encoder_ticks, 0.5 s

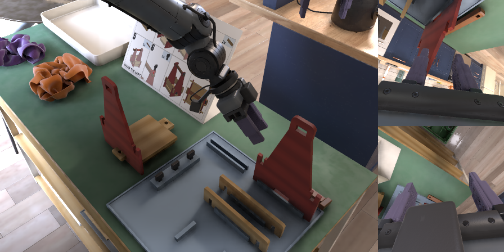R joints 24 -10 -45 81 35 -108 12, 461 58 1182, 0 0 -100, 0 -100 0, 94. L joints 3 67 -58 106 -49 5 2, 142 240 1045, -28 -60 -75, 95 -27 -15, 42. Torso joints 771. Base. Camera -437 374 1628, 71 3 -70, 4 -100 0
2326,1930,1532,2966,2442,816,2186,94,2080,2805,1386,3255,1490,2102,2074,42,771,0,0,2048

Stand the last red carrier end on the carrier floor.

2326,1930,1532,2966,2442,816,2186,94,2208,2740,1337,3242,1290,2104,1859,42,771,0,0,2048
